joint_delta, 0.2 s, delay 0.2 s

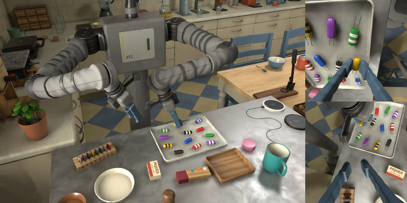R joints 74 42 -62 102 -116 116 -95, 482 -123 165, -19 39 -90, 90 44 0, 27. L joints 87 19 -100 109 -144 124 -54, 437 86 36, 7 33 -94, -98 21 0, 17. Camera 1199 -258 710, -80 24 -55, 31 95 -4

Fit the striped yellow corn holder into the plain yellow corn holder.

R369416564476428346745500 L585474522523550515397483
